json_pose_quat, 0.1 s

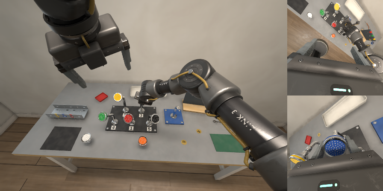R 705 40 251, 69 13 -71, -12 -95 -29, 64. L 379 112 670, 38 0 -93, 44 -88 18, 110. Base. Head 3 45. Camera 133 4 838, 71 3 -70, 5 -100 0
{"right": {"position": [0.705, 0.040, 0.251], "rotation": [0.114, -0.918, 0.111, -0.364], "gripper": 0.064}, "left": {"position": [0.379, 0.112, 0.670], "rotation": [0.048, 0.951, 0.243, 0.185], "gripper": 0.110}, "base": [0.000, 0.000, 0.000], "head": [0.048, 0.778]}

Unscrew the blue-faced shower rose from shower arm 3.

{"right": {"position": [0.703, 0.040, 0.252], "rotation": [0.114, -0.918, 0.113, -0.363], "gripper": 0.054}, "left": {"position": [0.377, 0.112, 0.670], "rotation": [0.048, 0.951, 0.243, 0.186]}}
